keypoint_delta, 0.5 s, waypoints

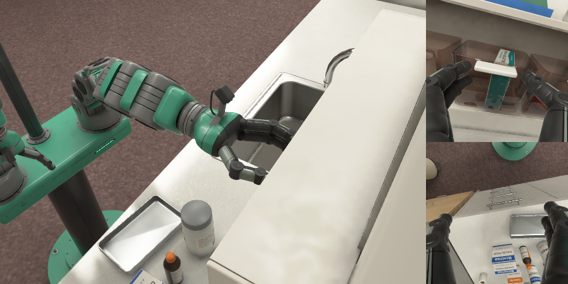R -486 704 585, 0 100 0, 65 0 76, 126, tips 0 -75 146, 12 74 147, -12 74 147. L 83 456 401, 84 9 -54, -52 -16 -84, 70, tips 0 44 145, 12 -43 146, -12 -43 146. Camera 1865, -3 71 70, 100 5 0

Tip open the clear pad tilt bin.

R500500500500500500500500500 L501500499513502521487494481t500484499i500513499m500513500
